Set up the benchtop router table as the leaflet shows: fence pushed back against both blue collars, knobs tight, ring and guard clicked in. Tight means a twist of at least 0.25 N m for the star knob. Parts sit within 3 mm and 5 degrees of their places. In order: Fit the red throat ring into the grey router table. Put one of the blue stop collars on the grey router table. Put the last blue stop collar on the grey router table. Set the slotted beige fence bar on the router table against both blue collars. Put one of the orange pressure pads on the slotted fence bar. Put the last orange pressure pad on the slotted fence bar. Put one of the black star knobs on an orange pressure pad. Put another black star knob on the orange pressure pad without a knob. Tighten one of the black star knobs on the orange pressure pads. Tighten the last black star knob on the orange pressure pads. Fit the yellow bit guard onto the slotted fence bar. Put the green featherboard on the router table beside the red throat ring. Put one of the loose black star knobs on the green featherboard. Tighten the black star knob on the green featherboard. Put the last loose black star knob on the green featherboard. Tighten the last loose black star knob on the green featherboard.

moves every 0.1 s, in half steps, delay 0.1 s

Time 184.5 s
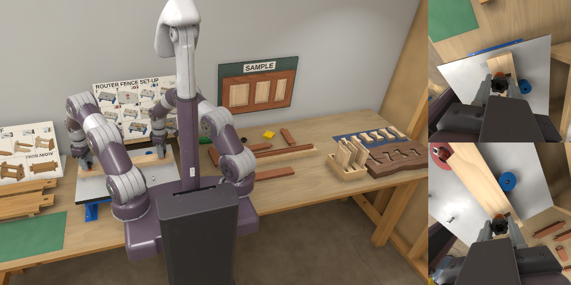C538 R442750544501600501521499598035e479648503 L360749521501600500528499596035e391645480

R502504497498606503500 L504502498501606503500
R502504497498606503500 L504502498501606503500
R502504497500608504500 L504502498501606503500
R502504497500606504500 L504502498501606503500
R501504498500606504500 L504502498501606503500
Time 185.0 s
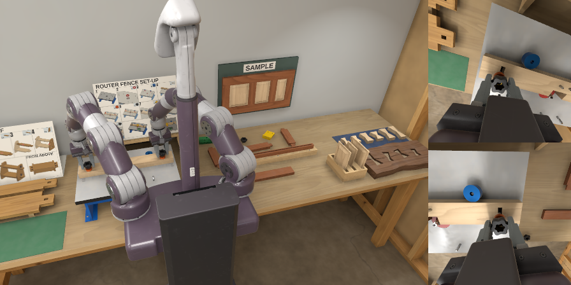C538 R442750544501600501594499535035e478648503 L360749521501600500596499529035e392645481

R501504498500606504500 L504502498501606503500
R501504498500606504500 L502502497501606503500
R501504498500606504500 L502502497501606503500
R501502498500606504500 L502502497501606503500
R501502498500606504500 L502502497501606503500
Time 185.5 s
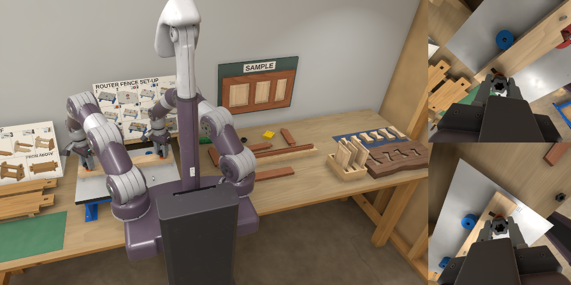C538 R442750544501600500581499442035e478649503 L360749521501600500577499436035e392645481

R501502498500606504500 L502502497501606503500
R501502498501608503500 L502502497501606503500
R503502499501606503500 L502502497501606503500
R503502499501606503500 L502502497501606503500
R503502499501606503500 L502502497501606503500
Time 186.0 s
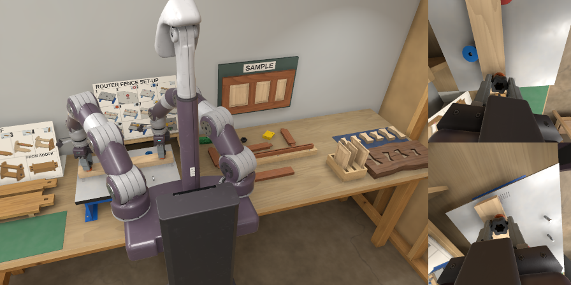C538 R442750544501600500496500400035e478649503 L360749521501600500489500401035e392645480

R503502499501600503500 L502502497502600501500
R503502499501562503500 L502502497502562501500
R501502498501522503500 L502500497502522501500
hold
hold
